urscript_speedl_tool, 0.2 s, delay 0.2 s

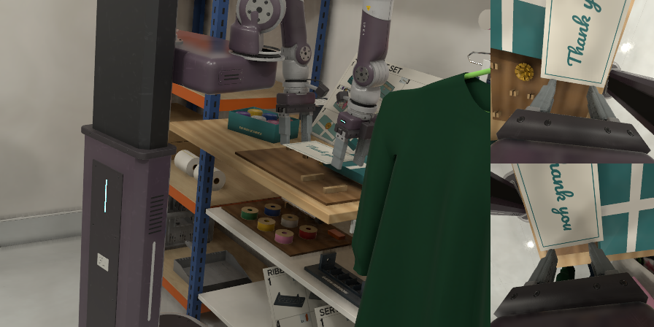R 296 476 1593, -7 99 12, 82 -1 57, 60. L 181 479 1758, 11 98 -14, -82 1 -57, 60. Base. Camera 568, 3 30 95, 99 -10 0

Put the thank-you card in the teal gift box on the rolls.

speedl(in_tool([0.227, 0.085, 0.043, 0.02, 0.00, -0.15]), a=5) # right
rq_move(92) # right
speedl(in_tool([-0.226, -0.056, -0.041, 0.01, 0.00, -0.15]), a=5) # left
rq_move(93) # left
set_base([0.000, 0.000, 0.00])
